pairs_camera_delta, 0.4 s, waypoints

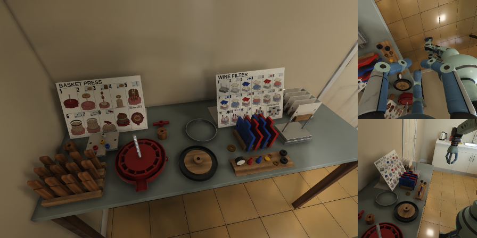R 551 130 471, -8 74 66, -58 51 -64, 21, tips 0 -23 145, 14 8 145, -14 8 145. Base. Head -9 44. Camera 1561, 0 -72 -69

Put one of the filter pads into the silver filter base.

position x=+0 y=+0 z=+0 grip=+5 thumb thumb_x=+0 thumb_y=+2 thumb_z=+1 index index_x=+4 index_y=+2 index_z=+2 middle middle_x=-4 middle_y=+2 middle_z=+2 | base forward=+9 left=-10 turn_left=+0.1
